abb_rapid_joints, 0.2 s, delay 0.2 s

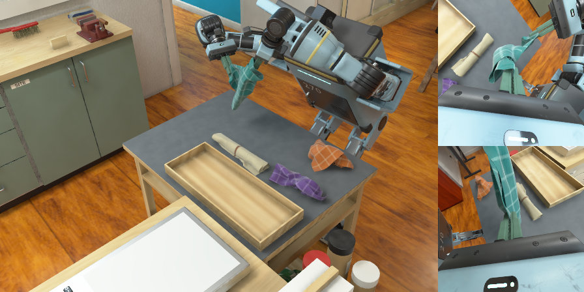R joints 117 64 -48 117 119 -71 -15, 460 -184 1090, 23 77 -59, 96 -29 0, 2. L joints 154 18 -77 77 -53 88 13, 478 -20 1185, 0 -51 -86, -85 -45 27, 2. Torso joints 307. Base. Camera 1425 945 1890, -48 -62 -62, -76 65 -6
T_ROB_R: MoveAbsJ [116.6,63.8,-48.1,117.1,119.4,-70.8,-14.9], vmax, fine, tool0;
T_ROB_R: g_MoveTo 2.1;
T_ROB_L: MoveAbsJ [154.3,17.7,-76.6,76.6,-53.2,88.3,13.0], vmax, fine, tool0;
T_ROB_L: g_MoveTo 2.1;
Set_torso [306.7];
Set_base [0.0,0.0,0.0];

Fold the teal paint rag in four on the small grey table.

T_ROB_R: MoveAbsJ [124.8,56.1,-48.7,106.4,121.4,-85.8,-16.9], vmax, fine, tool0;
T_ROB_R: g_MoveTo 4.5;
T_ROB_L: MoveAbsJ [148.9,24.0,-73.9,85.8,-55.2,83.1,4.7], vmax, fine, tool0;
T_ROB_L: g_MoveTo 4.1;
